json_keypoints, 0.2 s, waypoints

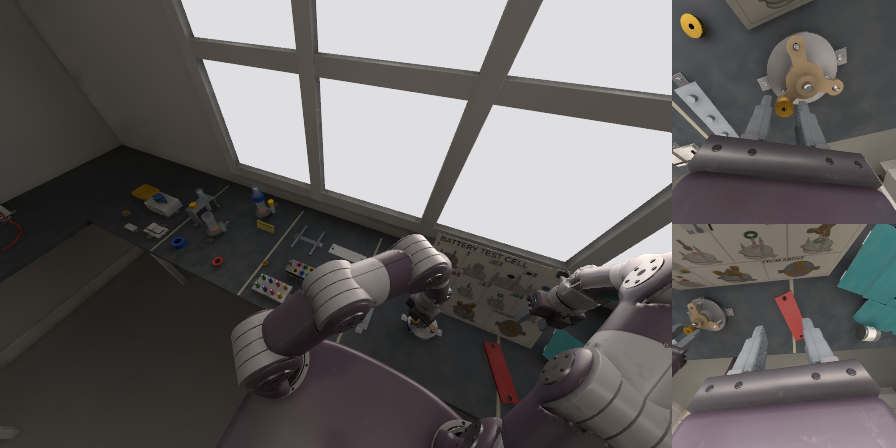R 460 -374 225, -1 0 -100, 10 -100 0, 50. L 398 -96 79, 0 0 -100, -50 -87 0, 35. Base. Camera 15 29 913, 60 28 -75, 42 -91 0
{"right": {"points": [462.1, -374.6, 345.2, 456.9, -339.4, 225.3, 463.8, -409.3, 225.1]}, "left": {"points": [398.0, -96.6, 198.7, 383.9, -119.7, 78.6, 411.2, -72.3, 78.8]}, "base": [0.0, 0.0, 0.000]}

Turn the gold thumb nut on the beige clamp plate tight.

{"right": {"points": [461.6, -374.0, 345.5, 457.1, -338.5, 225.7, 463.9, -408.4, 225.3]}, "left": {"points": [398.6, -96.6, 199.2, 386.3, -117.1, 79.2, 409.9, -74.7, 79.3]}, "base": [0.1, -0.4, 0.000]}
